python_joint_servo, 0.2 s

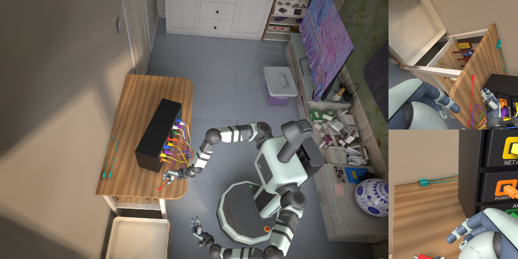R joints 102 6 28 81 38 35 72, 667 -167 70, 65 36 -67, 44 -90 -5, 13, tips 13 21 105, 13 58 105, 5 36 62, -8 34 56. L joints 100 49 40 87 -22 -34 54, 557 136 186, -1 -98 18, -49 16 85, 15, tips 12 -20 105, 13 -59 106, 6 -37 62, -8 -34 55. Torso joints 714. Base. Camera 733 476 1658, -18 -52 -83, -97 25 5
right.servo_j([1.781, 0.098, 0.492, 1.406, 0.665, 0.613, 1.262])
right.gripper.move(0.013)
right.move_thumb(0.013, 0.021, 0.105)
right.move_index(0.013, 0.058, 0.105)
right.move_middle(0.005, 0.036, 0.062)
right.move_ring(-0.008, 0.034, 0.056)
left.servo_j([1.754, 0.853, 0.694, 1.517, -0.376, -0.595, 0.943])
left.gripper.move(0.015)
left.move_thumb(0.012, -0.020, 0.105)
left.move_index(0.013, -0.059, 0.106)
left.move_middle(0.006, -0.037, 0.062)
left.move_ring(-0.008, -0.034, 0.055)
torso.move(0.714)
base.move(0.000, 0.000, 0.000)

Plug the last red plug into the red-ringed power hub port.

right.servo_j([1.727, 0.083, 0.422, 1.350, 0.546, 0.660, 1.185])
right.move_middle(0.005, 0.037, 0.062)
left.servo_j([1.753, 0.854, 0.694, 1.517, -0.377, -0.596, 0.942])
left.move_middle(0.006, -0.037, 0.063)
left.move_ring(-0.008, -0.034, 0.056)
